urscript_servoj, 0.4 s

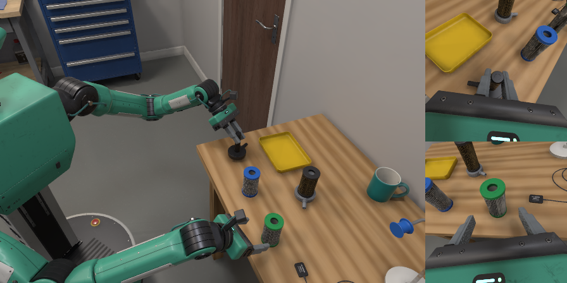R joints 61 -9 -42 59 -128 58 -21, 766 216 90, 39 72 -57, 89 -47 1, 85. L joints -1 51 27 117 -120 78 0, 546 535 97, 74 -9 -67, -12 -99 1, 20. Torso joints 535. Camera 918 -240 868, -39 62 -68, 85 53 0
servoj([1.0635, -0.1619, -0.7326, 1.0251, -2.2376, 1.0092, -0.3627]) # right
rq_move(58) # right
servoj([-0.0156, 0.8922, 0.4787, 2.0333, -2.0922, 1.3623, -0.0039]) # left
rq_move(208) # left
set_torso([0.535])

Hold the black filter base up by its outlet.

servoj([0.0237, 0.8644, 0.3963, 2.1201, -2.3882, 1.4330, 0.3308]) # left
rq_move(255) # left
